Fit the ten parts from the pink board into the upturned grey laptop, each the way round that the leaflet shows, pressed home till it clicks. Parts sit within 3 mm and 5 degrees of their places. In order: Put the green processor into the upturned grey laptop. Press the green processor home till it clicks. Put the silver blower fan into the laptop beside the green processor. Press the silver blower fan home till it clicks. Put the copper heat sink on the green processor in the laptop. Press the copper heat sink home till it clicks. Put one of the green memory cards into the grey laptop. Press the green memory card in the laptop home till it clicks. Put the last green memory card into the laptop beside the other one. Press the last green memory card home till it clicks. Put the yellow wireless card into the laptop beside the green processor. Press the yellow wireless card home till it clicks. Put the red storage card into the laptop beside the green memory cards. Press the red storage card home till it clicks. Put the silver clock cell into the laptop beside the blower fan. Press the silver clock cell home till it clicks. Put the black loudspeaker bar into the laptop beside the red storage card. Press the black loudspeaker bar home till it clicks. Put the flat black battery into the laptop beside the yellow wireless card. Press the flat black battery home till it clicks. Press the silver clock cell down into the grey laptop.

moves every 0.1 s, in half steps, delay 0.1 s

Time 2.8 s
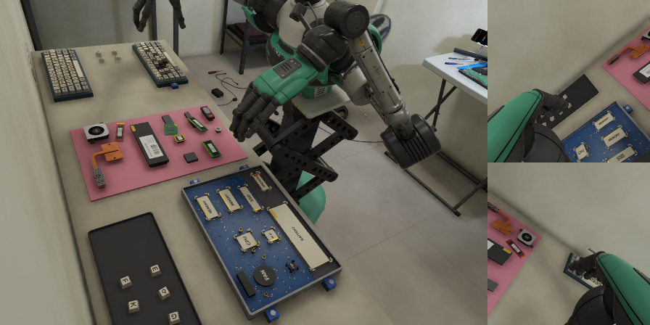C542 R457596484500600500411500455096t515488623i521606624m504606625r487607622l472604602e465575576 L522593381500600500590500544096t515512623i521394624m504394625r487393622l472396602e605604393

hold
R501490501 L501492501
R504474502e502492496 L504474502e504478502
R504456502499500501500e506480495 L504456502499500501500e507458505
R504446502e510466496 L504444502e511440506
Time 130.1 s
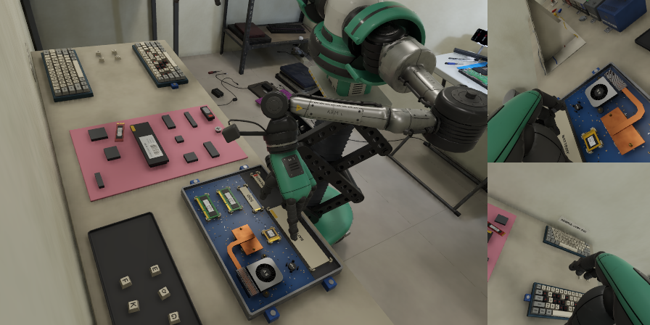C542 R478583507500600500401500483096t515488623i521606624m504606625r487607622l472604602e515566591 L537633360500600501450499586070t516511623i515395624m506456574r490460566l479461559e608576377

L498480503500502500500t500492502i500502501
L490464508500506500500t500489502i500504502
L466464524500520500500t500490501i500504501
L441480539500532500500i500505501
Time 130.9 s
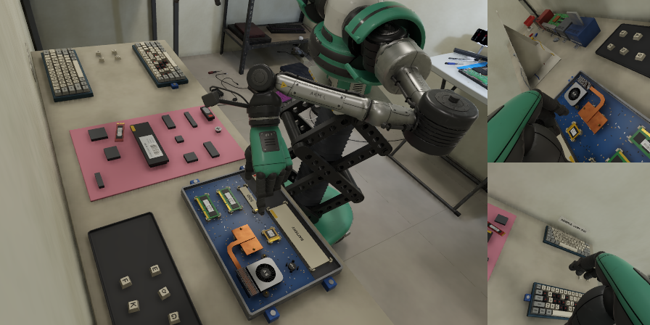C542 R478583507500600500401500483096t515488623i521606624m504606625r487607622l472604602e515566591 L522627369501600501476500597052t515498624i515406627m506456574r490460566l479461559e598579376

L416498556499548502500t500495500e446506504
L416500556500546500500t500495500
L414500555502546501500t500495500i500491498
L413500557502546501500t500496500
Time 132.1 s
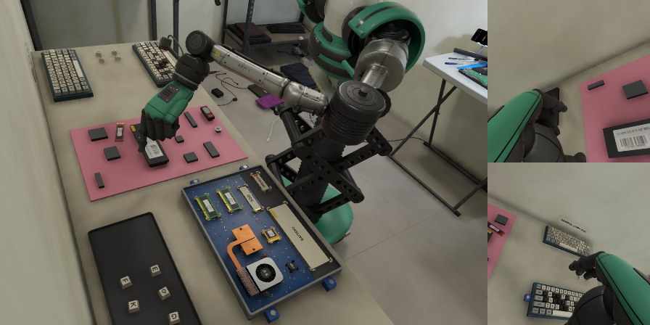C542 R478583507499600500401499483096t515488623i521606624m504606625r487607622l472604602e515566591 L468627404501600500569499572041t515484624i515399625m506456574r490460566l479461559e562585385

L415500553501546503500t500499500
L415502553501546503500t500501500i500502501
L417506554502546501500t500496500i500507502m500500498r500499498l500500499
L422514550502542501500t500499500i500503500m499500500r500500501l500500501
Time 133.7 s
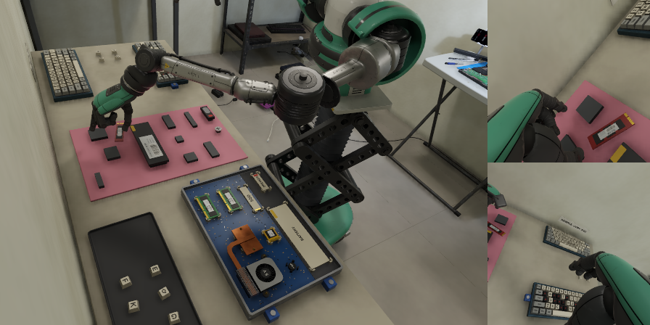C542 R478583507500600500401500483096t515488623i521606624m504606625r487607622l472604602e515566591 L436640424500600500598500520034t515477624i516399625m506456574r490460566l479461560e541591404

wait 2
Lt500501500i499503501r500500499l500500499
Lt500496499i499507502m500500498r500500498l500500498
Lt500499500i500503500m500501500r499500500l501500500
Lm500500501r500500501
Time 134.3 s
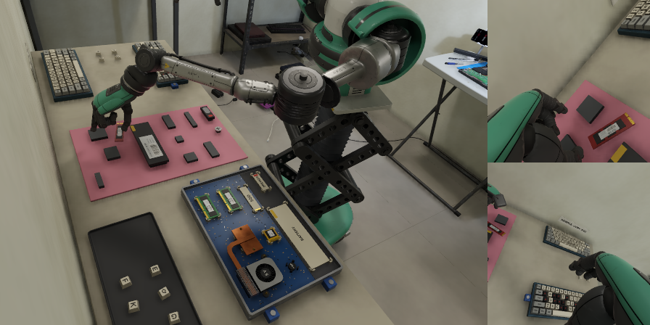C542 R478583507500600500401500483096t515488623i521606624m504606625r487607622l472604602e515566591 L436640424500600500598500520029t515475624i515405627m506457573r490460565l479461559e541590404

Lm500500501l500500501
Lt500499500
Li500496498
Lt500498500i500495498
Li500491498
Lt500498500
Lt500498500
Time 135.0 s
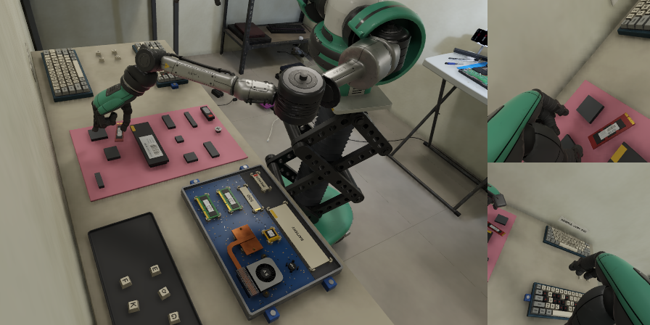C542 R478583507500600500401500483096t515488623i521606624m504606625r487607622l472604602e515566591 L436640424500600500598500520029t515473624i515402626m506457574r490460566l479461560e541590404

Lt500498500
Lt500498500
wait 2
Lt500499500
Lt500499500
Lt500499500
Lt500499500
L501502498
L501504498t500503500i499500500
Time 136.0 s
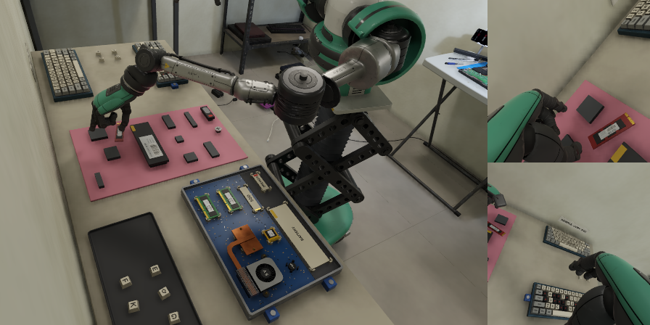C542 R478583507500600500401500483096t515488623i521606624m504606625r487607622l472604602e515566591 L436640424500600500598500520027t515469624i515399625m506457574r490460566l479461560e541590404

L503504499t500499499i500504501m500500499r500500499l500500499
L503504499t500501500i500501500m500499500r499500500
L504504498t500499500i500503500m500500501
L502504497t500500501i500503500m500500501l501500500
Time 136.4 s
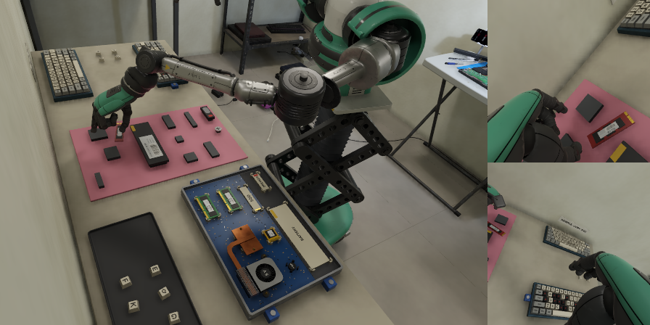C542 R478583507500600500401500483096t515488623i521606624m504606625r487607622l472604602e515566591 L436641424500600500598500520026t515470624i515402626m506456574r490460566l478461559e542591404

L501504498i500504499
L503504499t500499500i500503499
L503504499t500498500i500504500
L503504499t500498500i500506500
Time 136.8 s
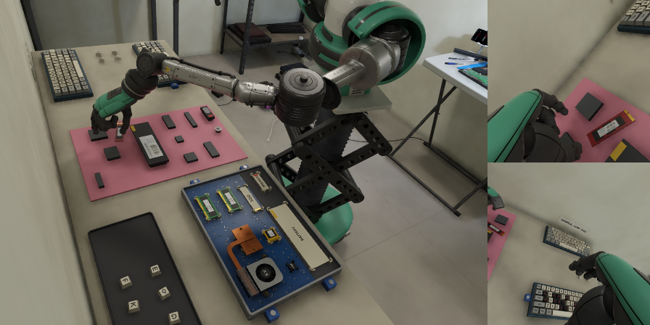C542 R478583507500600500401500483096t515488623i521606624m504606625r487607622l472604602e515566591 L437642424500600500598500520023t515470625i515406625m506456575r490460566l479461559e542591403

L503504499t500498500i500506500
L503504499t500497500i500505500
L501506498i500506500
L501506498t500497500i500506500
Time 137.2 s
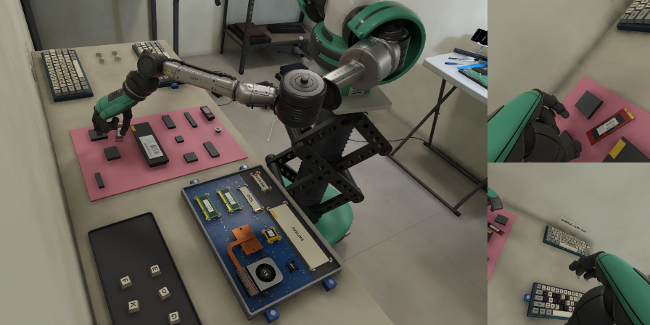C542 R478583507500600500401500483096t515488623i521606624m504606625r487607622l472604602e515566591 L437643423500600500598500520017t515467625i515413625m506456575r490460566l479461559e542592403

L503504499500498500500t500497500i500505500
L503502499i500505500
L503504499i500505500
L503504499i500505500
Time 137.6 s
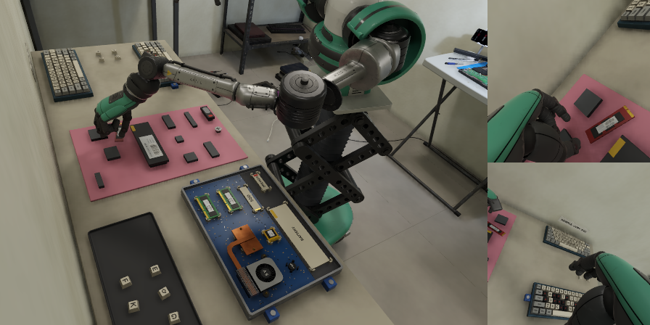C542 R478583507500600500401500483096t515488623i521606624m504606625r487607622l472604602e515566591 L437644423500600500598500521010t516464625i515420625m506456575r490460566l479461559e543592403

L503504499i500505500
L501504498i500505500
L501504498i500504500
L503506499i500504500
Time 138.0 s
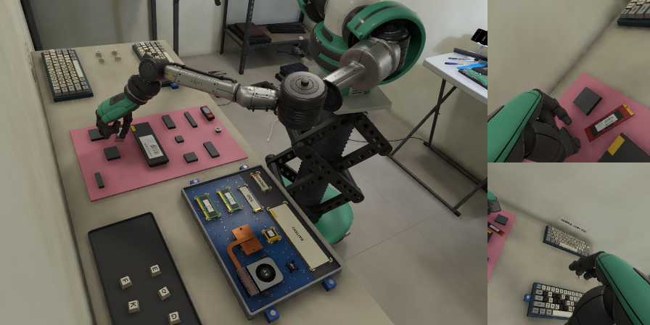C542 R478583507500600500401500483096t515488623i521606624m504606625r487607622l472604602e515566591 L438646423500600500598500521007t516463625i515426625m506456575r490460566l479461559e543593403

L503512499i499504500
L503516499i499504500
L501520498t499500500i500505500
L501520503i500505500
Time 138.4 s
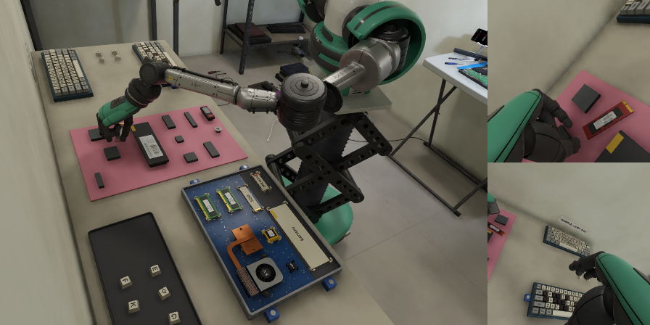C542 R478583507500600500401500483096t515488623i521606624m504606625r487607622l472604602e515566591 L438648422500600500598500521004t516463625i515431625m506456575r490460566l479461559e543594403

L498512511i500505500
L497502517i500505500
L496502521i501505500
L494502522i501506500
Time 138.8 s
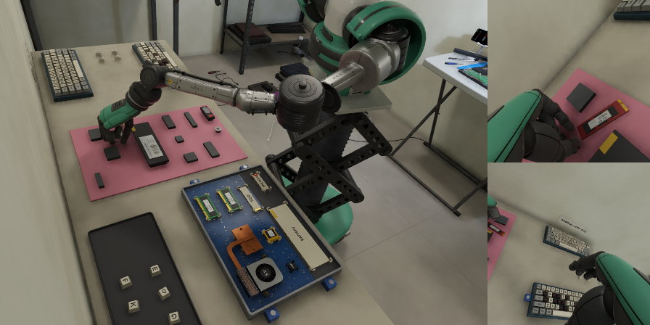C542 R478583506499600500401499483096t515488623i521606624m504606625r487607622l472604602e515566591 L438650424500600500598500521002t514463625i515437626m506456575r490460566l479461559e543595404

L492502524t501499500i501502500
L494502525t501494498i501505498m500500499r500500499
L495502523t501490497i501508497m500500497r501500497l500500498
L496500518t501489496i501510496
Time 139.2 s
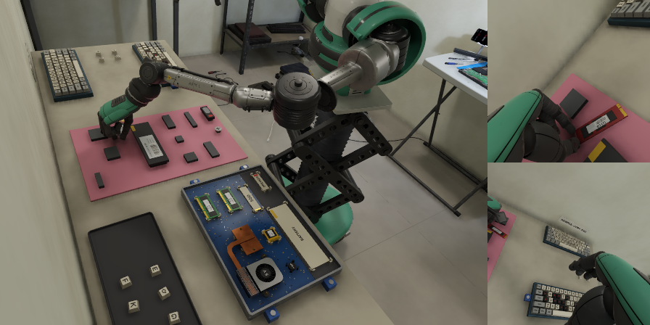C542 R478583507500600500401500483096t515488623i521606624m504606625r487607622l472604602e515566591 L436650428500600500598500521000t514461624i516442625m506456575r490460566l479461559e541595406

L497492508t501493497i501507498m500500497r500500497l501500497
L501480498m500500497r500500497
L501464494m500500497r500500497l501499498e501480491
L500456496t500504501i499496501m500500504r500500504l500500503e499476490
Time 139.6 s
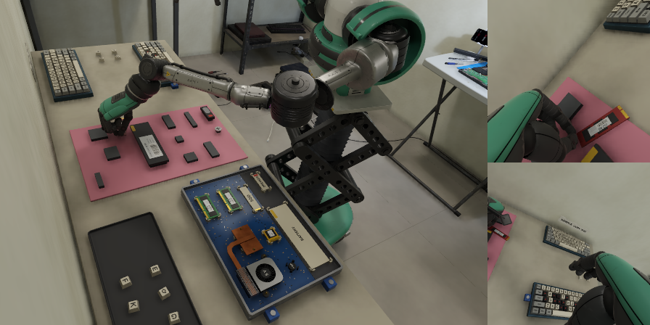C542 R478583507500600500401500483096t515488623i521606624m504606625r487607622l472604602e515566591 L436649431500600500598500521000t515457622i517446624m506456571r490460562l479461556e540595407

L501460498t501500500i500499500m500500504r500499504
L502472501t501495499i501505499m500500499r500499500l500500501
L499482502t501492497i501508497r500500497l500500497
L500494500t501493498r500500497
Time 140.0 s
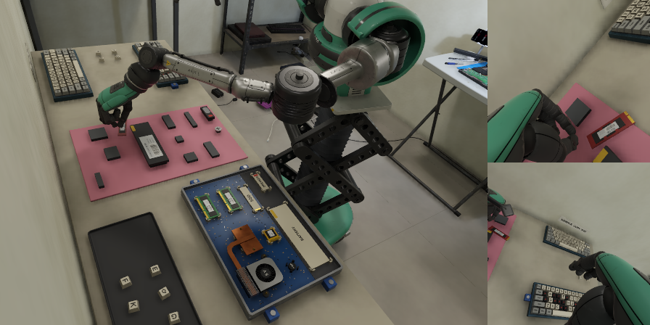C542 R478583507500600500401500483096t515488623i521606624m504606625r487607622l472604602e515566591 L436641430500600500598500521000t515458623i517446624m506456571r490459564l479461558e540591405

Lt500505502i499497502m500501503r500500502l500500502
Li499497502l500500504
L500496500m500500502r499500503l500500503
L500482500t500502500m500499502
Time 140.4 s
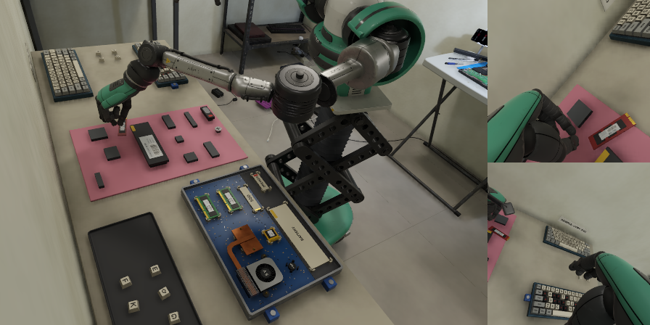C542 R478583507500600500401500483096t515488623i521606624m504606625r487607622l472604602e515566591 L436641430500600500598500521000t515461624i516444626m506457573r491460564l479461558e540591406

L500468500r500500501
L500460500
L500464500
L500478500
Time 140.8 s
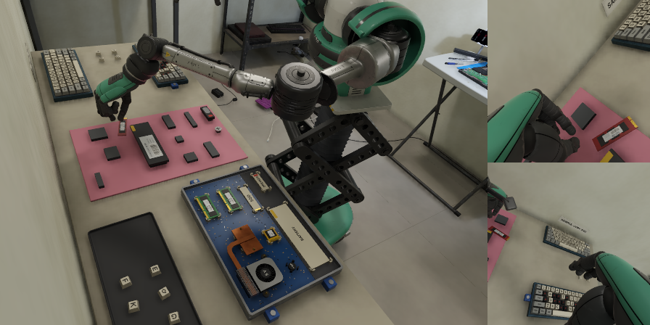C542 R478583507500600500401500483096t515488623i521606624m504606625r487607622l472604602e515566591 L436636430500600500598500521000t515462624i516444626m506456574r490460566l479461559e540589405

hold
hold
Li500499500
Lt500506502i499491502
Lt500521503i499476503
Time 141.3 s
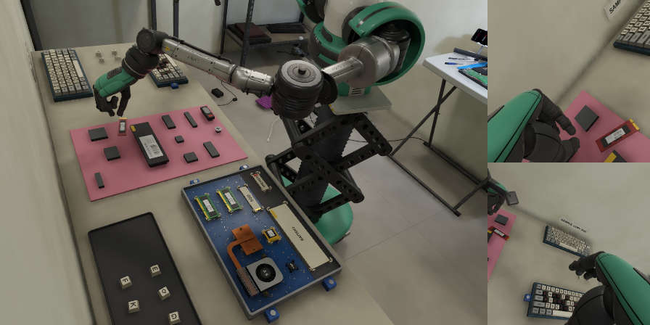C542 R478583507500600500401500483096t515488623i521606624m504606625r487607622l472604602e515566591 L436633430500600500598500521000t515463624i516443626m506456575r490460566l479461559e540588405

Lt500537501i499463500
Lt500537498i499469497
Lt501528496i501481497
Lt500515497i501487497
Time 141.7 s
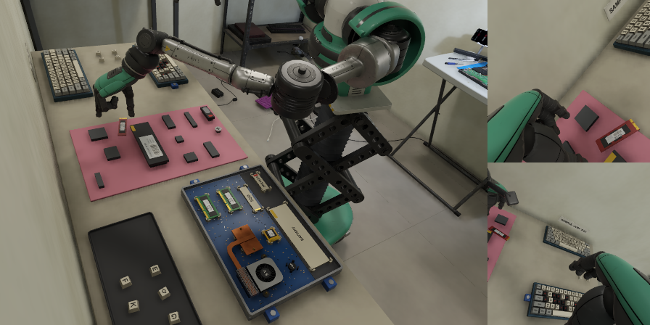C542 R478583507500600500401500483096t515488623i521606624m504606625r487607622l472604602e515566591 L436633430500600500598500521050t515497626i514408627m506456575r490460566l479461559e540588405

Lt500507498
Lt500503499
Lt500498501i500501500
L501488503t500490501i500506501
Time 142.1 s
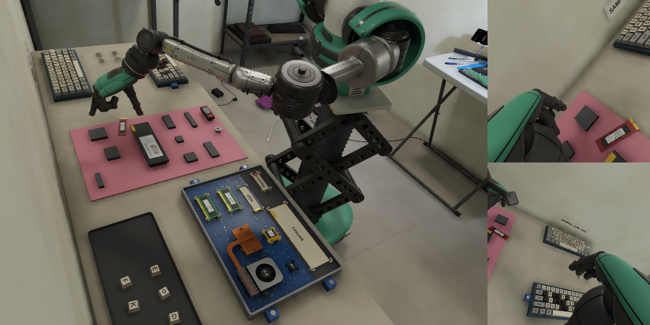C542 R478583507500600500401500483096t515488623i521606624m504606625r487607622l472604602e515566591 L436633430500600500598500521071t515512623i515397624m506456575r490460566l479461559e540588405

L501474506t500485501i500511501
L497468528i499508499
L492476559500498500500
L490504569t500498497i500507490
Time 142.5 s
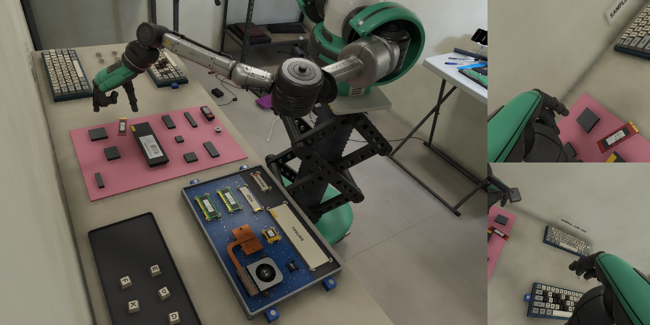C542 R478583506500600500401500483096t515488623i521606624m504606625r487607622l472604602e515566591 L436629432500600500598500521050t515497626i515409626m506456575r490460566l479461559e539587406

L494536555t500494492i501511483e485510528
L497560531t500489483i501510484e494520517
L500566512t500491485i501509492e499524509
L501562503t501490490i501510498e501524506
